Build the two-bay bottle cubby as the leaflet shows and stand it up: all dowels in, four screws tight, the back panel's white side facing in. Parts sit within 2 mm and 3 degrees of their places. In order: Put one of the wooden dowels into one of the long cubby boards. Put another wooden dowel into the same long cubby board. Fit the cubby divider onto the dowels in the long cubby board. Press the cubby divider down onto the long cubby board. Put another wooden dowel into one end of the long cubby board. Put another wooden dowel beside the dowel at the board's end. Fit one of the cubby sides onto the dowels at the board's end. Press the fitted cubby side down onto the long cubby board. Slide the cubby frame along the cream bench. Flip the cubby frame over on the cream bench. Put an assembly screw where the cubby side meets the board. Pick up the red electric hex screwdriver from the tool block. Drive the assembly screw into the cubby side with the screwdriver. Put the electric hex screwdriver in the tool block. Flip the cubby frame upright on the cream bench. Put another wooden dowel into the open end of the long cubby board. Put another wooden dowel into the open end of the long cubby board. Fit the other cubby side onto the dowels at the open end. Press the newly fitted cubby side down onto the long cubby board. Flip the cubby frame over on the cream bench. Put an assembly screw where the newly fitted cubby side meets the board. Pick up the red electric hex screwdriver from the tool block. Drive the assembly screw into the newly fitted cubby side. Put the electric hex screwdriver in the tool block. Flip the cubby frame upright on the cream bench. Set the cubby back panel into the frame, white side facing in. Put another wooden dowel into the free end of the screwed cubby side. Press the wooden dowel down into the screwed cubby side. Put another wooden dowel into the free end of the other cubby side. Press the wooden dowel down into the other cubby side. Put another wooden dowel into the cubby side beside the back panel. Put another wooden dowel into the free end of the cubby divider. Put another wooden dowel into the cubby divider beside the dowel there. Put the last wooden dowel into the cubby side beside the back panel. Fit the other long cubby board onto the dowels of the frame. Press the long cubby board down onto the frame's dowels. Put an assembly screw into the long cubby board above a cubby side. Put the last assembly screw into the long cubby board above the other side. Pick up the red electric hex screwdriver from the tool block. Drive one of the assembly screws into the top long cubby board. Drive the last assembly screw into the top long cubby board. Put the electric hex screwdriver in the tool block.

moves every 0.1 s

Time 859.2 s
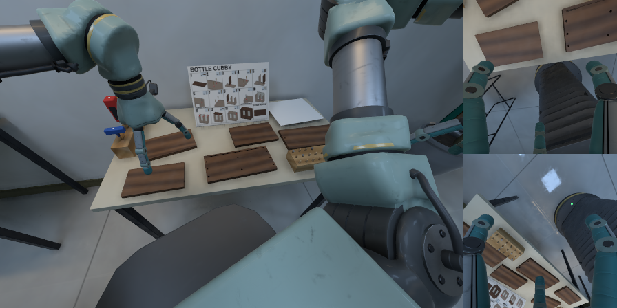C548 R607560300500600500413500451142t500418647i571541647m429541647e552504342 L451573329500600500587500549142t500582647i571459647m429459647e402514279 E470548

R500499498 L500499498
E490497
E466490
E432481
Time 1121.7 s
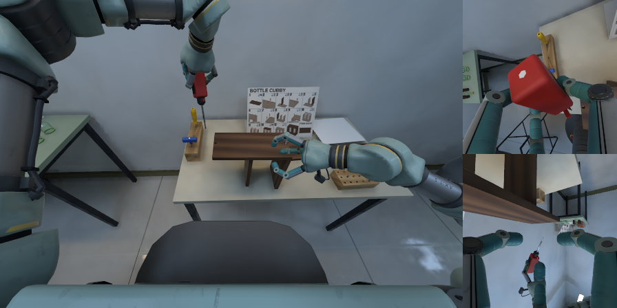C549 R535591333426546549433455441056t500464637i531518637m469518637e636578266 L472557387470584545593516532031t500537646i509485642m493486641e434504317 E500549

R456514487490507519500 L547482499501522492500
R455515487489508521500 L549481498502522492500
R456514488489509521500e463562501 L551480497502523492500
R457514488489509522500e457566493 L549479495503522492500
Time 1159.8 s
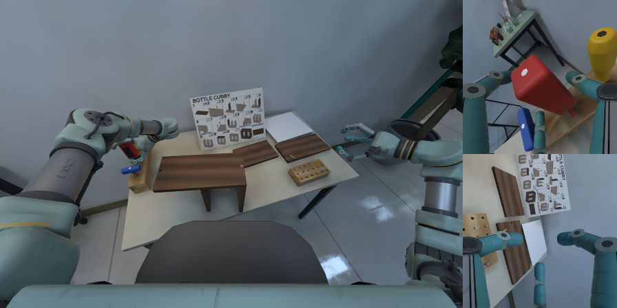C549 R607600360441539571543441568056t500464637i531518637m469518637e620610260 L385626372411543488493513599088t500552646i545474646m455474647e417560325 E500549

L531481503
L531481503
L526484502
L517490501
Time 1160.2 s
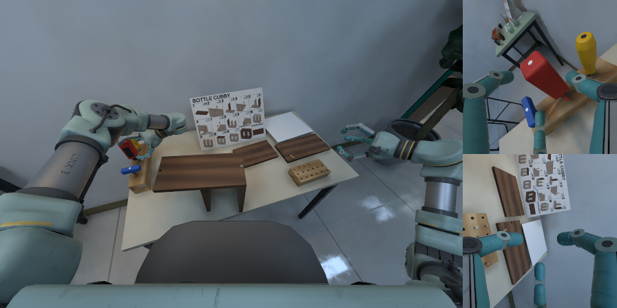C549 R607600360441539571543441568056t500464637i531518637m469518637e619610260 L394621373410543489494513599088t500552646i545474646m455474647e422556327 E500549

L508494500
hold
hold
hold
Rt500496502i503502502m497502502
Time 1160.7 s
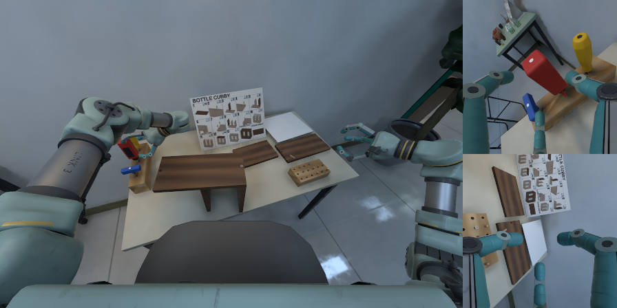C549 R607600360441539571543441568056t500464637i531518637m469518637e620610260 L396620374411543488493513599088t500552646i545474646m455474647e424555327 E500549

Rt500478506i518510507m482511507
Rt500451503i542524504m458524504
Rt500438491i553531494m446531494
Rt500449484i546527485m454526485
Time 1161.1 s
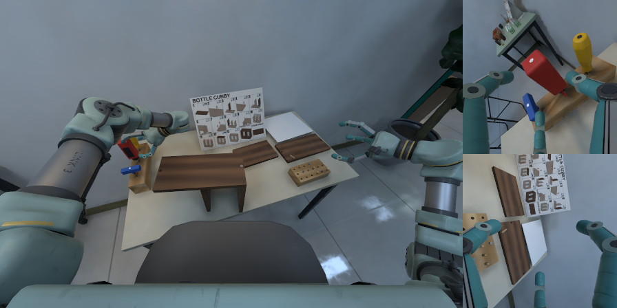C549 R607600360441539571543441568142t500418642i568539644m432540644e619610260 L396620374411543488493513599088t500552646i545474646m455474647e424555327 E500549

Ri527516485m473516485
Ri512507491
hold
hold
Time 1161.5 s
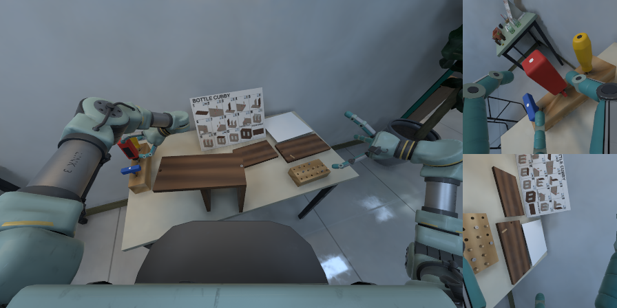C549 R607600360441539571543441568142t500391628i595555629m405555629e619610260 L396620374411543488493513599088t500552646i545474646m455474647e424555327 E500549

R498491495505496496500t500505503i495497503m504497503 L505487499501499499500t500508500i507496500m493496500e500495499
R496485491510491492500 L512475499502499497500t500517500i514492500m485491500
R494480487514487489500t500504503 L518463498504498495500t500523500i520488500m479488500
R492481487516486488500t500505504i496498502m504498502 L521458496505497493500t500523499i523487498m477487498
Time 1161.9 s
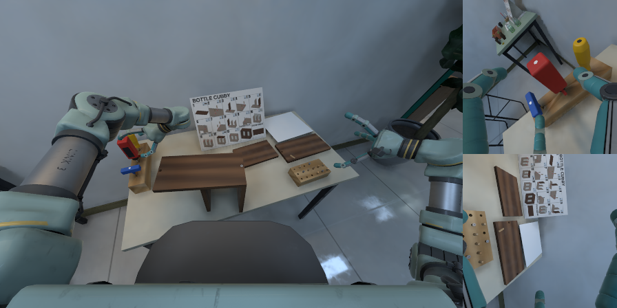C549 R607597358439538570534433566142t500396630i590552633m409552632e621609259 L399614374412545488493511599118t500568647i558467647m442467647e423550327 E500549

R490483488517486487500t500507505i490494507m509495507 L519458493508495490500t500520497i519489496m482489496
R488486489518486487500t500502502i499499501m502499501 L515461491510493487500t500513497
R486488491519486487500t500508505i488493508m512493508 L510466488512491484500
R484490491519486488500t500499500i503502498m498501498 L505473486513490482500e470473486
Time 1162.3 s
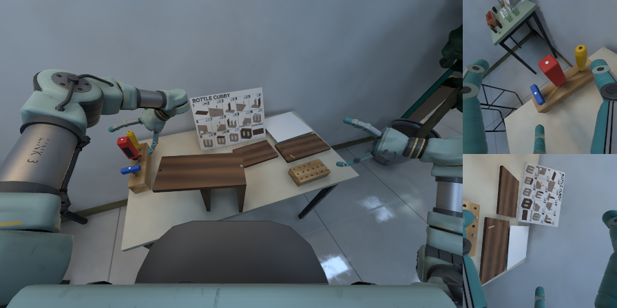C549 R603592355434534567514418556142t500401635i584549637m415549637e622607257 L405603372419557488488503599142t500588644i576456643m425456644e418538325 E500549

R483491492519486488500 L502479484513488480500m499500499e465479483
R481493492520486488500 L499484484514487479500
R480494493521486488500 L498489483513486479500
R479496493522486488500t500499499 L496492483513486479500
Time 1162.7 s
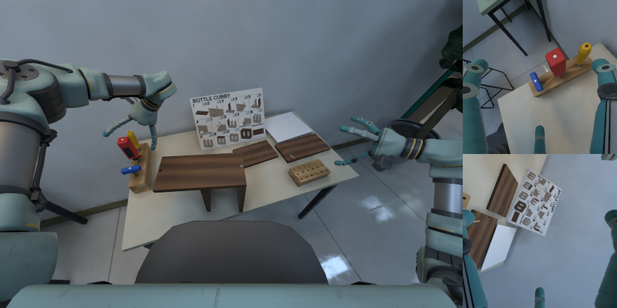C549 R598591352428529563495408538142t500400634i587550635m413550635e622608257 L406598367435575488474493596142t500588643i576456643m424456643e405533319 E500549

R478497493522486488500i501500499 L495496482511486480500
R478498493523486488500 L495498483510485480500
R478499494522487489500 L494501482510484479500
R478500494522488489500 L494503482509483478500
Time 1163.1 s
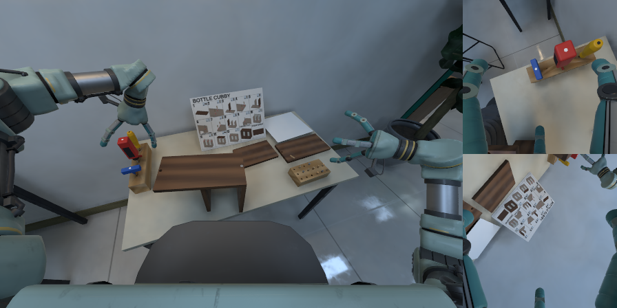C549 R591590351422525558479403513142t500399634i587550634m413550634e621610257 L406598362455589489457490590142t500588643i576456643m424456643e392535311 E500549

R477501495522488490500e490509505 L494504481509482478500
R477502494523488490500e489510505 L494506481507482478500
R476502494525488490500 L495507481506483479500
R475503495526488490500 L495509482505483479500
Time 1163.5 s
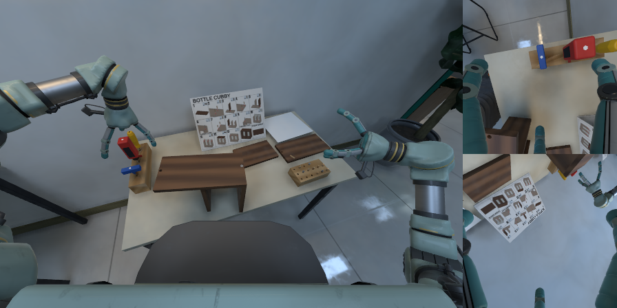C549 R584591349418520553468406486142t500399634i588550634m413550634e618613258 L405600357479597490439495579142t500588643i576456643m424456643e380542302 E500549

R475504495526489490500 L496511482504482478500
R476504495525489491500 L497512481504481477500
R477504495524490492500e494505504 L498513481502481477500e477530469
R477505495524490492500e489509505 L499513481502482478500
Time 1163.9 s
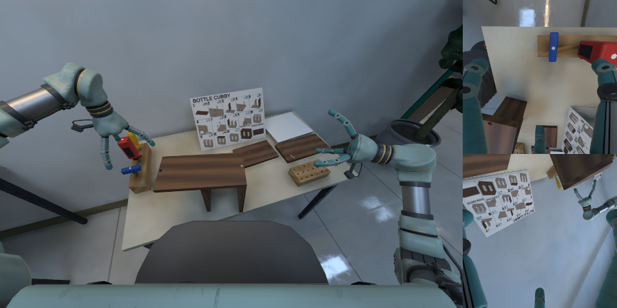C549 R576592348413515548462418457142t500399634i588550634m413550634e615615258 L405604352505600493425508566142t500588643i576456643m424456643e372550292 E500549

R476506495526490492500 L501515482500483478500
R475507495527491493500 L502516482499483478500
R475507495528491493500 L504518482498482477500
R475507495527492494500 L506520482497482476500
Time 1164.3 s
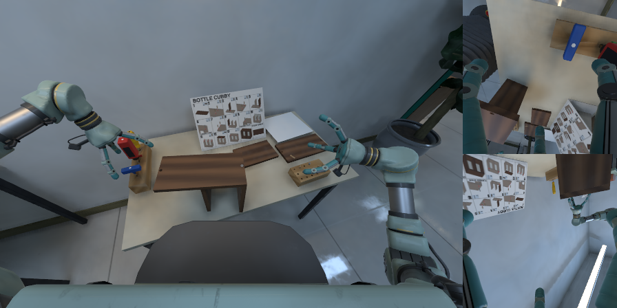C549 R569594347410510542462437432142t500399634i588550634m413550634e611619259 L406609346529595495418528551142t500588643i576456643m424456643e366557282 E500549

R476507495526492494500 L509520482496482477500
R477508495526492494500 L511521483496484478500
R477509495527492495500 L515521483495485478500
R476509495528493495500 L518523484494485478500
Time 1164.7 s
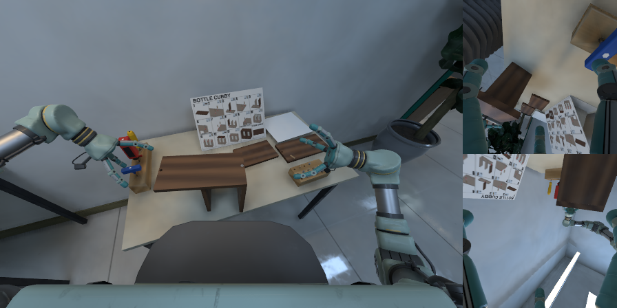C549 R561597346407505536465462414142t500399634i588550634m413550634e608621260 L410616341552585498420550534142t500588643i576456643m424456643e363563274 E500549

R476510495529493496500 L523525484493485477500
R476510495528494496500e483510505 L528528484493486477500
R477510495527494496500e483509505 L533528485492487478500
R478509495527495497500 L537528487493489480500
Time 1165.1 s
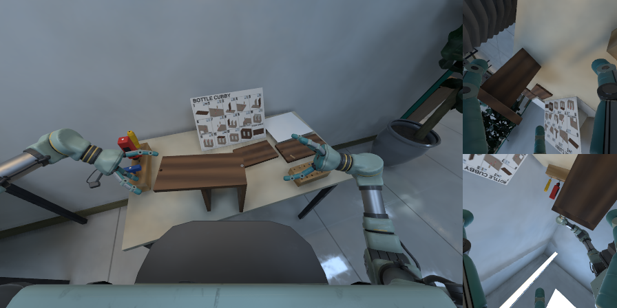C549 R553600344405499530470492405142t500399634i588550634m413550634e603625261 L418624337571570501431570517142t500588643i576456643m424456643e361569268 E500549

R478510495528495497500 L539525489493491483500
R477511495529495498500 L540524491494493486500
R476512495529495498500 L543522493494494488500
R477512495529496499500 L547522494495494489500
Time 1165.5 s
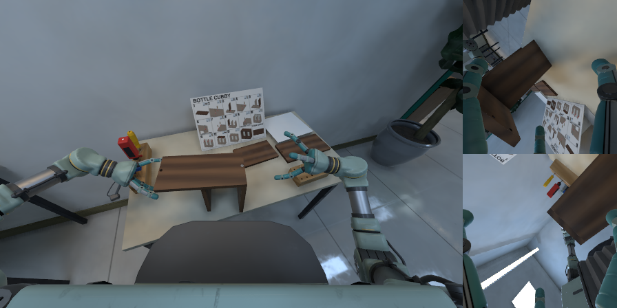C549 R546604343403494523476522406142t500399634i588550634m413550634e598627262 L431632334582557504443582506142t500588643i576456643m424456643e363576268 E500549

R478512495528496499500 L550520496496495490500
R479512495528497499500 L551519497497496492500
R479512494527497500500 L556518498497497494500
R480512494527497500500 L561519499498498495500
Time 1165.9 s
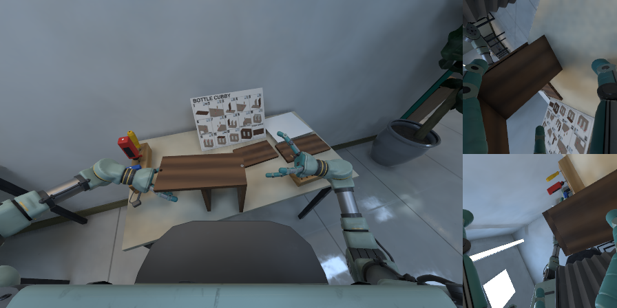C549 R539608342402489517480550416142t500399634i588550634m413550634e594629263 L447639333587549505451587499142t500588643i576456643m424456643e367585270 E500549

R479513494528497501500e483506506 L558516500498499496500
R479514494529498501500 L548513500
R479514494529498502500 L531508500
R479514494529499502500 L516503499
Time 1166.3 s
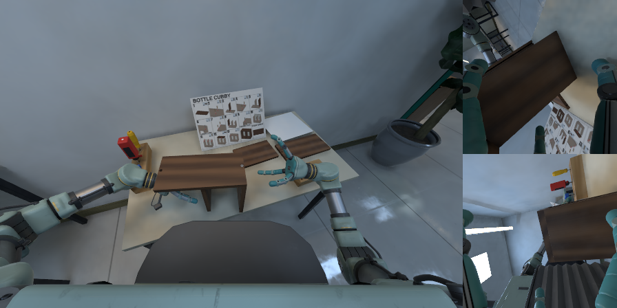C549 R532612340402484510481573434142t500399634i588550634m413550634e589631264 L463644333589546505454589497142t500588643i576456643m424456643e373593275 E500549

R480514493528499503500
R481514493527499503500 L502499499
R482514493526500503500
R483515493526500504500
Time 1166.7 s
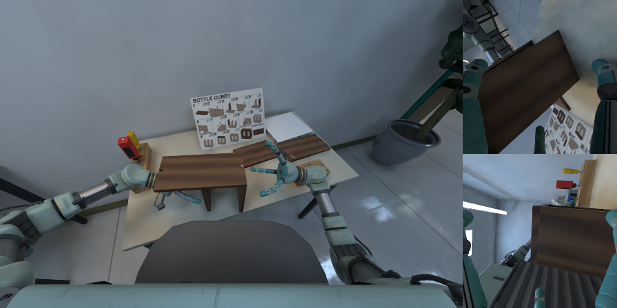C549 R526617338402479503479589458142t500399634i588550634m413550634e586632265 L464644333589546505454589497142t500588643i576456643m424456643e374593275 E500549

R483516493526500504500
R483516492526500504500
R485515491525501504500
R487514491523501504500
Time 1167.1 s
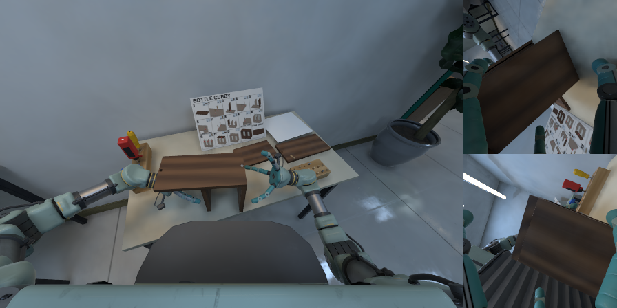C549 R520622336403475497476596485142t500399634i588550634m413550634e582632267 L464644333589546505454589497142t500588643i576456643m424456643e374593275 E500549

R491510493516501503500
R495505496
hold
hold
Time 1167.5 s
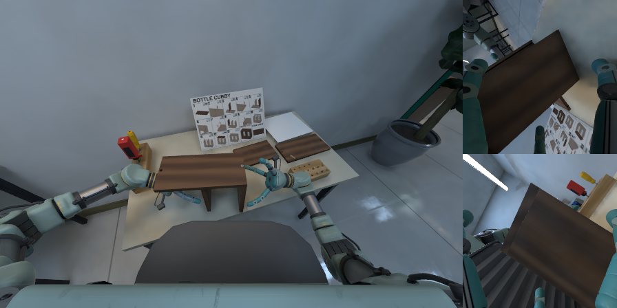C549 R518625334404473495473596498142t500399634i588550634m413550634e581633268 L464644333589546505454589497142t500588643i576456643m424456643e374593275 E500549

hold
hold
hold
hold
R502499499 L501499499
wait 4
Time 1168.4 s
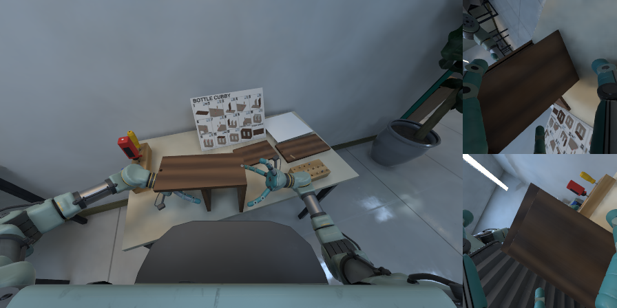C549 R518625334404473495473596498142t500399634i588550634m413550634e581632268 L464644333589546505454589497142t500588643i576456643m424456643e374593275 E500549

R495503499500500501500 L508500500
R489508500 L514502501500499500500
R484511499e484503506 L519503501
R484512499501500501500t500503503i497498503m503498502 L519503501
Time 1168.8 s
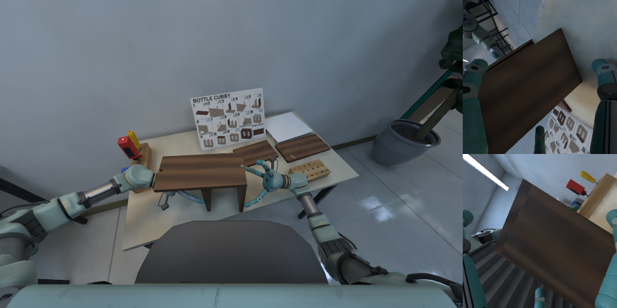C549 R515627335404472494472596498142t500399634i588550634m413550634e579633268 L468645333589546506454589497142t500588643i576456643m424456643e376595277 E500549

R489510499t500508505i489494507m511494507 L514501500
R495506499t500503502i497499502m502499502 Lt500497501i498501501m502501501
R500504499t500504503i497498503m503498503 L504498499t500492503i492504504m506503503
R502503499t500506503i491495505m508495504 Lt500495502i497502502m501501501
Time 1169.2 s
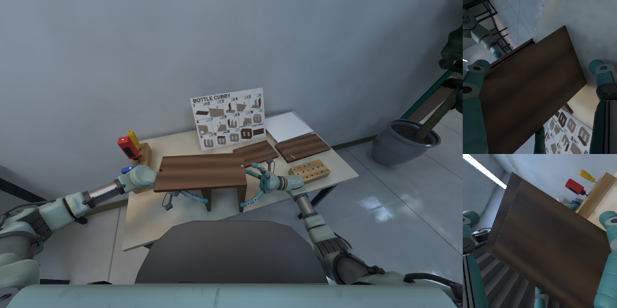C549 R513630335404472494472596499142t500405638i582547638m418547638e576633269 L471646334589546506454589497142t500584645i573458645m427458644e377596278 E500549

R503503499t500501501i499499502m502499502 L502497499t500497502i497502503m502501502
R503502499t500503503i497498503m502499503 L502496500i502499499m504502502
R502502499t500501502i503502499m496503498 L502496500t500498501m503502502
R501502499t500506505i501501499 L502496500t500496500m506504501
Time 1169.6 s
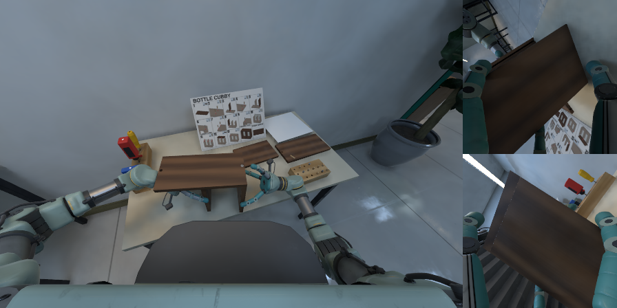C549 R514631335404472494472596499142t500409641i580546641m419546640e577633269 L471645334589546506454589497142t500581647i574458645m429459646e377595278 E500549

R500502499t500503501i494497503m507496503 L502496499t500496500m502501501
Rt500513504i478488509m522487510 L502496499t500493500
R499501498t500525507i462478511m539478512 L502495498t500495502i493504503m508504503
R499501498t500529507i455475508m546475509 Lt500485504i478513507m525513505
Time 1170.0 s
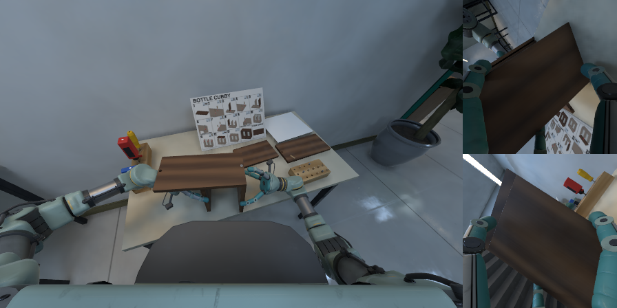C549 R513633334404472494472596499142t500428648i576537644m423538644e577633269 L471644334589546506454589497142t500574648i573459645m431462647e377595278 E500549

R499500499t500529504i446473504m555472505 L502496498t500473504i460523507m542523503
R500500499t500519501 L503496498t500469502i453525504m549526500
R500499499t500511500i446480503m554479504 Lt500472499i446526501m555526496
R501499499t500508500i441480501m559479502 L503499498t500479498i442525498m560526493
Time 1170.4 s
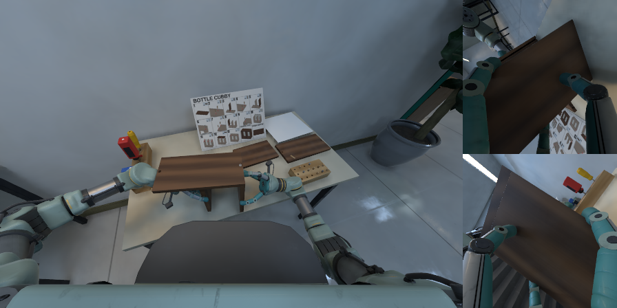C549 R513634334404472494472596499123t500452650i575528645m425529645e577633270 L472642334589545506455589497108t500539650i569472647m434474648e377595278 E500549

Rt500506500i439480501m561479501 L503500498i441523497m561524492
R501496500500500500500t500505499i439481500 L502500498i440522497m561523492
R501493500m561480500 L501499498m562521492
R502491500 L501498498
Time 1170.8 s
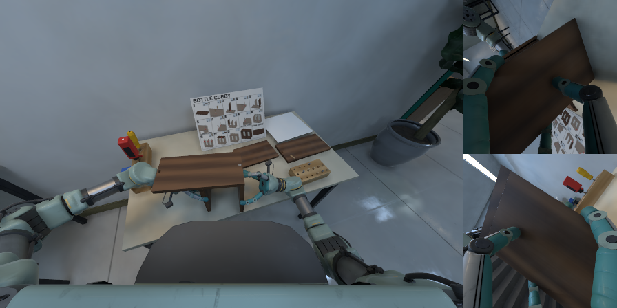C549 R513634334404472494472596498119t500457650i575526645m425528645e576633270 L472641334589545506455590497099t500530649i569476648m434479648e377594278 E500549

R502491499t500501500
hold
hold
hold
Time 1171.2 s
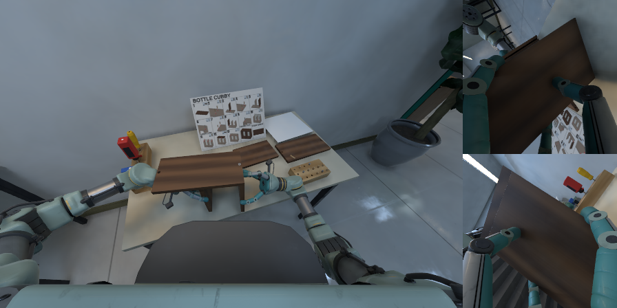C549 R513632334404473494473596498118t500458650i575527645m425528645e577633269 L473641333590543506458590497099t500530649i569477648m434479648e377595277 E500549

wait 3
L500499499
hold
hold
R501493499 L500497499499500505500
R501489500498500501500 L500492499498500505500
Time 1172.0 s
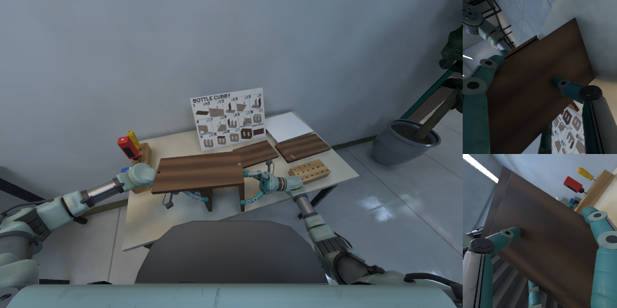C549 R513632334404472494473596498118t500458650i575527645m425528645e577633269 L473641333590542506458591497099t500530649i569477648m434479648e377595277 E500549

R501482500495500500500 L500485499494500504500
R501475501491500500500 L500479498490500504500
R501469502486501500500 L499473498486500503500
R501466503482501500500 L499470497482500503500
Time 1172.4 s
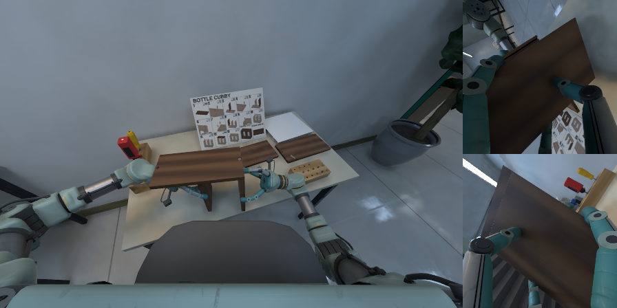C549 R513627335404473496473596490118t500458650i575527645m425528645e577634267 L473635333591542502458590490099t500530649i569477648m434479648e376592279 E500549

R501467504479500500500 L500470497478500503500
R501471504477500500500e492505494 L500473497476500502500
R501478505476500501500e491505494 L500481497476500502500
R501487505476501501500 L500489496476500501500
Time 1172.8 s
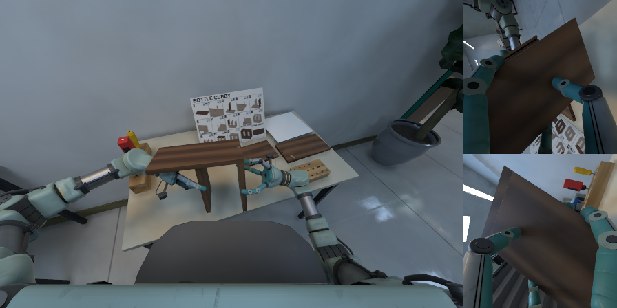C549 R513618336404472502473591467118t500458650i575527645m425528645e575635264 L472627333591540493460586468099t500530649i569477648m434479648e376588283 E500549

R501494505476501501500 L500495496476500501500
R501498505476501501500 L501498495476500501500
R502500506476501501500 L501499495476500500500
R502500506476501501500 L501499495476499500500
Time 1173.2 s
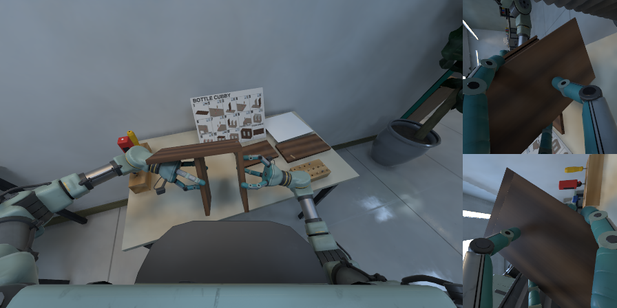C549 R513617338404473510472579445118t500458650i575527645m425527645e574636262 L472625332593534484463576446099t500530649i568477648m433480648e378589285 E500549

R502501506476501501500 L501499495476499499500
R502502505476501501500 L501499495476499499500
R502502505476501500500 L501499495476499499500
R502502505476502500500e495502495 L502498495476499499500
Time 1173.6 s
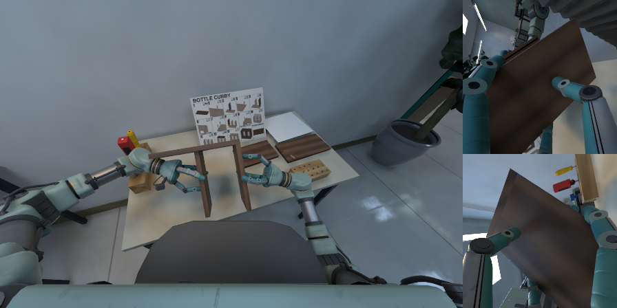C549 R513618340405476517471561426118t500458650i576526645m426525645e573637259 L473625331594526479467560427099t500530649i568477648m433481648e380590286 E500549

R502502506476502500500e494502495 L502498495476499499500
R502502505476503500500 L501498495476498498500
R502503505476503499500 L501498495477498498500
R502503505476503499500 L501497495477497497500
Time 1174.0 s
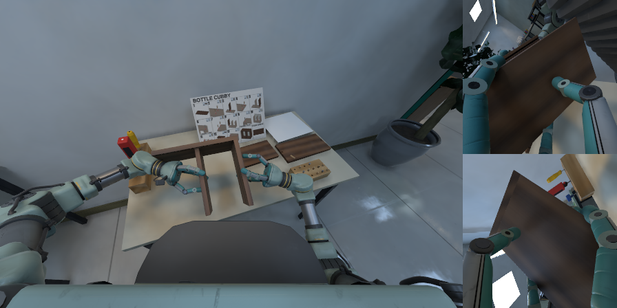C549 R513619342405481525470540413117t500458650i576525645m426524646e572638257 L473625330596516477472540413099t500530649i568477648m433481648e381593287 E500549

R502503505476503498500m560484499 L502496495477497497500
R502503504476503498500 L502496495477497497500
R503503504476504497500 L502496495477497497500
R503503503476504497500 L502495496477497497500i441517496
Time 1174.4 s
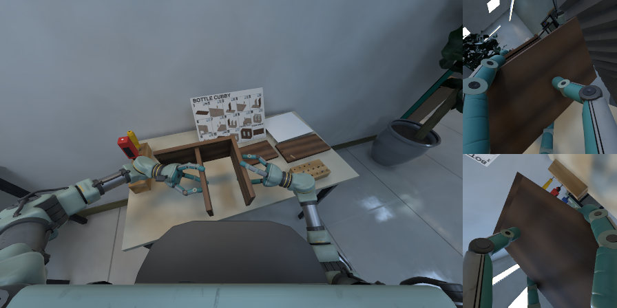C549 R513621343405491531468516407116t500458650i577524644m427523646e572638255 L473625329597506478477517404098t500530649i568478648m433483648e382595286 E500549

R503503503476504496500e502499502 L502495496477497496500
R503503503476504495500 L501495496477497496500
R503503504477504495500i437484501 L501495496477496496500
R503503504477504494500 L501494497477496496500
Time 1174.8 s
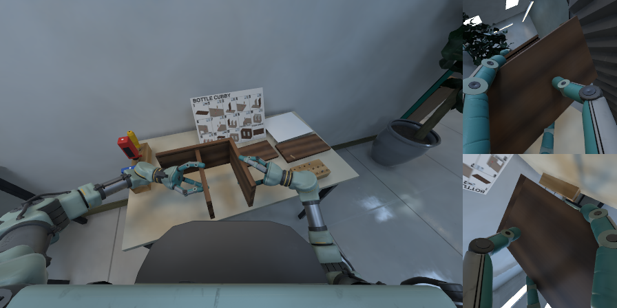C549 R513622344406503535465493407116t500458650i577524644m427521646e573638256 L474624329598496482482493402098t500530649i568478648m433484648e382597284 E500549

R503503503477504494500 L501494497477496496500
R503502502477503493500 L501494497477496496500
R503502502477503493500 L501494497477496496500
R504502503477503492500 L501494498477496496500
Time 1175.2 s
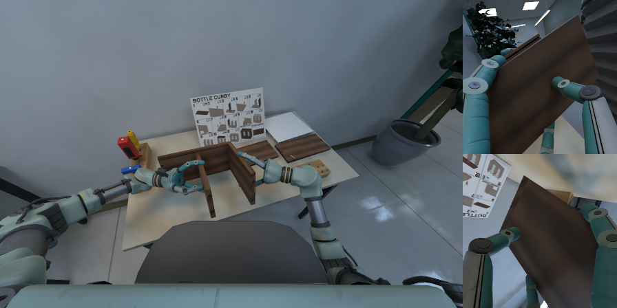C549 R513623345408518535461472412116t500458650i577523644m427520646e576637259 L474623328599488488485468406098t500530649i568478648m433484648e382598282 E500549

R504502502477503491500 L501494498477496496500
R504501502478503491500 L501493498477496496500
R504501502478503490500 L501493498477496496500
R503501502478503490500e508487528 L501493499477496496500
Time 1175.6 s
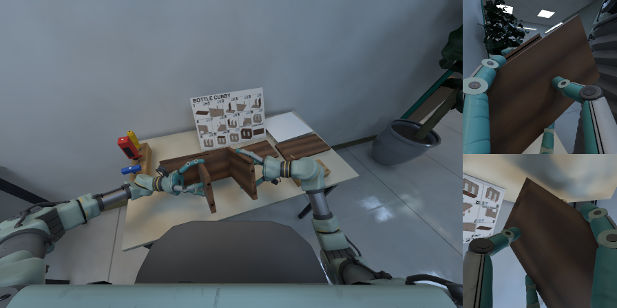C549 R513624346411534530456455422116t500458650i577523644m427519646e580634265 L474622328598481497487446417098t500530649i568478648m433484648e381599279 E500549

R504501502478502490500m560488499 L501493499477496495500
R504501501478502490500 L500493500477496495500e495494498
R504501501477501490500 L500494500477496495500e494491501
R504500501477501489500 L500493500477497496500e493488504
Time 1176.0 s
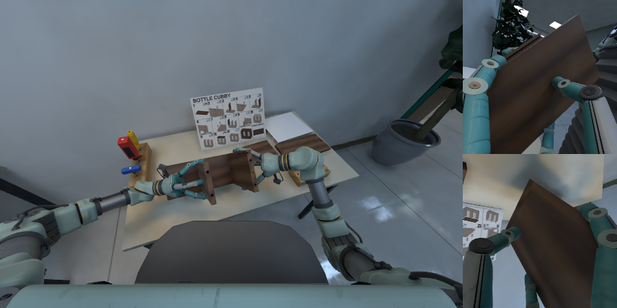C549 R513625346415549521450442436115t500458650i577522644m428518646e583629274 L475621329597476505486427433098t500530649i567478648m433484648e380599278 E500549

R504500501478501489500 L500494501477497496500e494488504
R504499501478501489500 L500494501477497496500e494488505
R504499500478500490500 L500494501477497495500e495487505
R504499500479500490500 L500494501479498496500e496488506
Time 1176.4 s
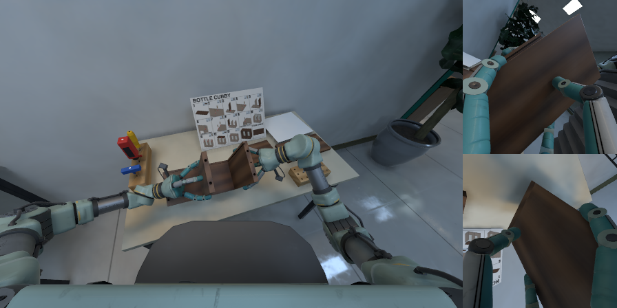C549 R514626346421561508444433451115t500458650i577522644m428517646e585623284 L475620329595473514482413453098t500531649i568478648m433484648e378596279 E500549

R504499500485500493500 L500495501485498498500e497491504
Le498494503
hold
hold
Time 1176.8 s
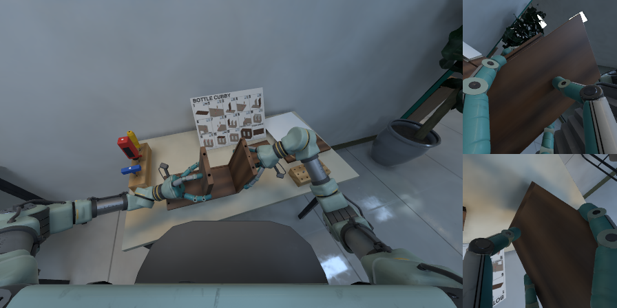C549 R514626345424565499440430460115t500458650i577521644m427517646e585619288 L475620330594472518479409465098t500531649i568478648m433484648e378594280 E500549

hold
R501498499500500500500 L501498499500500500500
hold
R501499499
